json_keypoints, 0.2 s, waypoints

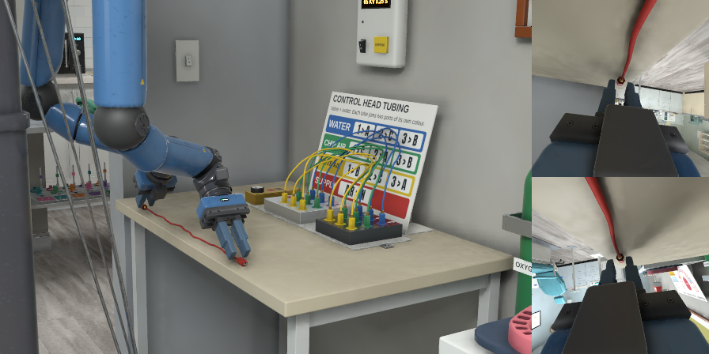R 294 -227 27, -3 -74 -67, 100 -3 0, 20. L 291 279 27, -1 74 -67, -100 -1 0, 20. Base. Camera -380 -1514 466, 49 85 -20, 87 -50 1
{"right": {"points": [297.2, -137.4, 106.9, 273.9, -225.9, 26.7, 314.4, -227.1, 26.6]}, "left": {"points": [291.3, 190.7, 107.7, 270.6, 279.3, 26.8, 310.6, 279.6, 26.9]}, "base": [0.0, 0.0, 0.000]}

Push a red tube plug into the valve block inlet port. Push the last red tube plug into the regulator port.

{"right": {"points": [297.6, -144.7, 99.8, 274.5, -233.1, 19.4, 314.9, -234.3, 19.4]}, "left": {"points": [291.4, 197.7, 100.7, 271.0, 285.9, 19.5, 311.1, 286.3, 19.7]}, "base": [0.4, 0.9, 0.000]}
